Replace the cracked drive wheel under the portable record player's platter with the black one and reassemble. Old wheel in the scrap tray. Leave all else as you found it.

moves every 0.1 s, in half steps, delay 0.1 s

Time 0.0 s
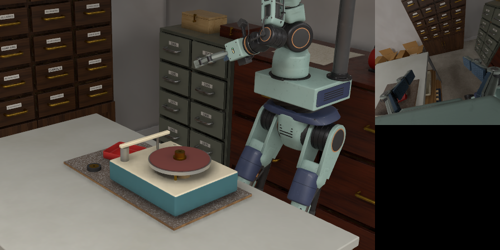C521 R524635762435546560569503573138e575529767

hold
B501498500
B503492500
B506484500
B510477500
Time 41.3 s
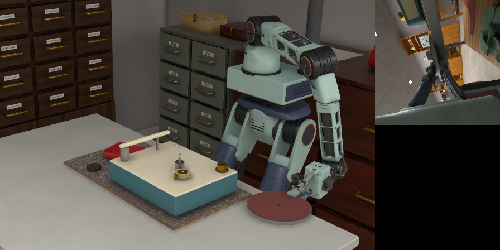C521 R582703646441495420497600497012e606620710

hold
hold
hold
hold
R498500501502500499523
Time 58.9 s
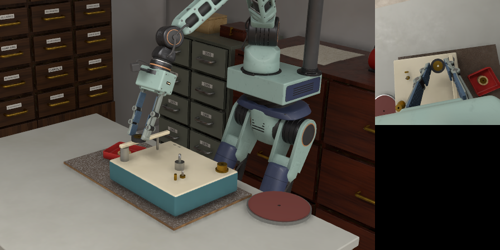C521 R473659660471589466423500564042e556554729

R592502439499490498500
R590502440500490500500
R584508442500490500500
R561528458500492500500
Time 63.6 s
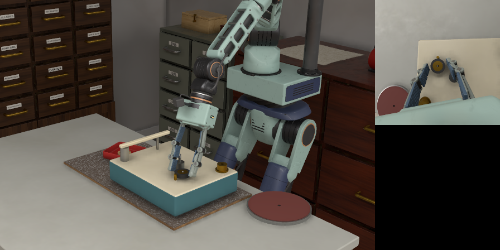C521 R502676639476590463416500554055e567564720

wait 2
R500486500
R500472500
R501458502495504496500
R505452504488508494479
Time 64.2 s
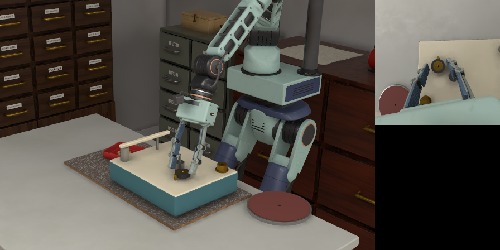C521 R502672639476589462416500555055e568561722

R522454508480512490500
R539462511473514488500
R544476511474514490500
R540492512481512492500
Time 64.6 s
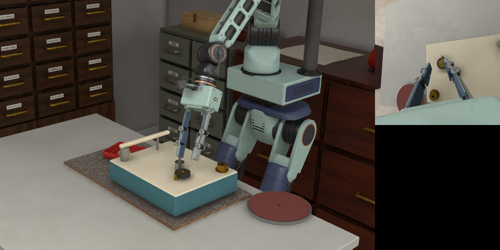C521 R507663641478584450422516561034e564549732

R537502509484510492500
R536506510485510491500
R529502511487508493500
R529498505488506494500
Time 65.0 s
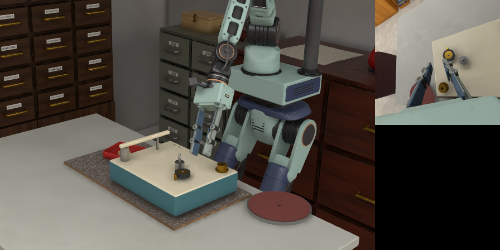C521 R514664643477579443428526564034e553545739

R530496502487506493500
R532498503487506493500
R538502506484508492500
R553502512476512488500
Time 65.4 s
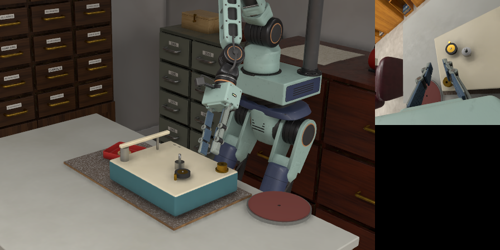C521 R521664645477573436433536565034e533547748

R564504514471516485500e429542509
R568502513469518486500e441548492
R571506513469516486500
R569506515469516486500
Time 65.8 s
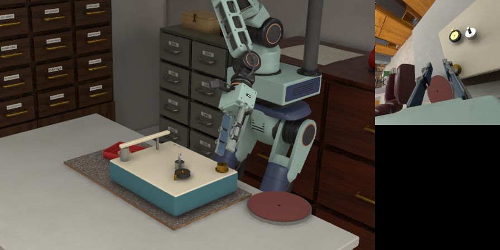C521 R535665647475561425445555563034e521557747

R568508516469518486500e494556446
R571508513469518486500e511558433
R571510513470518488500e520568424
R567508514472518486500e525578425
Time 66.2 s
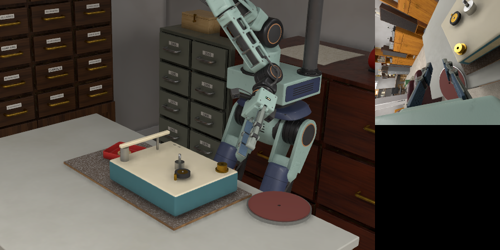C521 R550666650470545416459574554034e522570734

R567508514470518488500
R569508515470518488500e563574421
R569510515470518488500e594556422
R571508513470518488500e615548429
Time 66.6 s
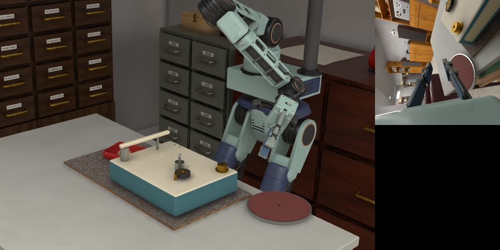C521 R564667653463531412472586542034e529583721

R570508512470518488500e619548441
R568512513470520488500e625550452
R565524513470520488500e635550462
R560538512472518486500e655540479
